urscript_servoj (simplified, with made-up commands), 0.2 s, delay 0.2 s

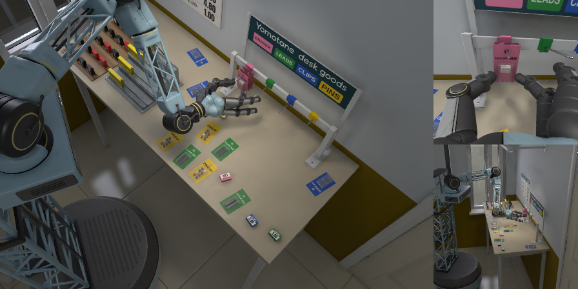R joints -47 83 -35 119 15 -91 129, 759 161 971, 95 30 -12, 31 -95 0, 38, tips 0 -32 176, 30 102 172, 0 29 178, -30 104 172. Torso joints 706. Base. Camera 303 -620 2087, 23 45 -86, 92 -39 4
servoj([-0.8150, 1.4469, -0.6062, 2.0829, 0.2681, -1.5855, 2.2494])
rq_move(192)
set_thumb([0.000, -0.032, 0.176])
set_index([0.030, 0.102, 0.172])
set_middle([0.000, 0.029, 0.178])
set_ring([-0.030, 0.104, 0.172])
set_torso([0.706])
set_base([0.000, 0.000, 0.0000])

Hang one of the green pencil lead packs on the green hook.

servoj([-0.8131, 1.4521, -0.5911, 2.1324, 0.2769, -1.6413, 2.2526])
rq_move(177)
set_thumb([0.000, -0.036, 0.176])
set_index([0.030, 0.123, 0.159])
set_middle([0.000, 0.034, 0.178])
set_ring([-0.030, 0.123, 0.158])
set_base([0.000, 0.000, 0.0001])
